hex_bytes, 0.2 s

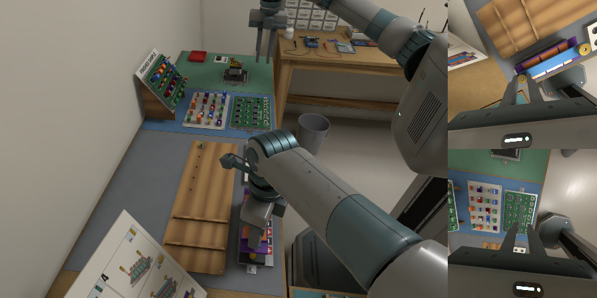R 159 434 999, -1 100 0, 99 1 -11, 28. L 89 562 332, 0 100 0, 42 0 91, 24. Base. Camera 669, 2 67 75, 100 -3 0

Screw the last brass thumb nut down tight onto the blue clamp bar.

800800800800800800C868008008008037FDAA8E3E800800800
